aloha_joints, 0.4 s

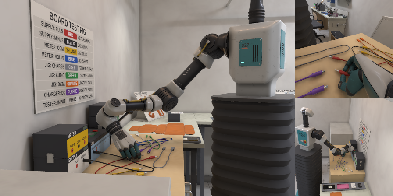R joints 15 38 73 79 -100 -60, 354 -366 866, -39 19 -90, 45 89 0, 4, tips 18 33 106, 19 60 107, 7 44 74, -10 40 66, -21 39 59. Torso joints 449. Base. Camera 1122 279 1198, -79 -61 -8, -61 79 -1
[0.260, 0.658, 1.276, 1.384, -1.751, -1.054, 0.04, 0.018, 0.033, 0.106, 0.019, 0.060, 0.107, 0.007, 0.044, 0.074, -0.010, 0.040, 0.066, -0.021, 0.039, 0.059, 0.449, 0.000, 0.000, 0.000]

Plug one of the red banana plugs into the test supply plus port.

[0.260, 0.654, 1.268, 1.380, -1.751, -1.059, 0.01, 0.018, 0.032, 0.106, 0.019, 0.056, 0.108, 0.007, 0.044, 0.074, -0.010, 0.040, 0.066, -0.021, 0.039, 0.059, 0.449, 0.000, 0.000, 0.000]
